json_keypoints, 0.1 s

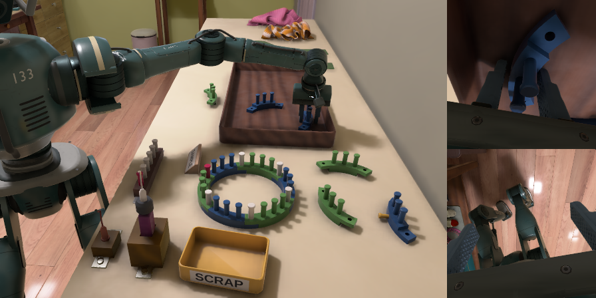R 294 -252 227, 0 0 -100, -28 -96 0, 110. L 109 823 24, -20 17 -97, -62 -79 -1, 35. Base. Camera 944 108 554, -77 38 -52, 44 90 0
{"right": {"points": [293.6, -251.7, 347.3, 312.0, -189.4, 227.3, 275.6, -314.2, 227.2]}, "left": {"points": [132.7, 802.1, 139.4, 92.0, 800.7, 23.2, 126.1, 844.4, 23.9]}, "base": [0.0, 0.0, 0.000]}

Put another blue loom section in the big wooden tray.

{"right": {"points": [293.6, -251.8, 347.3, 312.0, -189.5, 227.3, 275.6, -314.2, 227.3]}, "left": {"points": [132.3, 802.2, 139.2, 89.9, 798.3, 22.9, 128.0, 847.0, 23.8]}, "base": [0.0, -0.1, 0.000]}
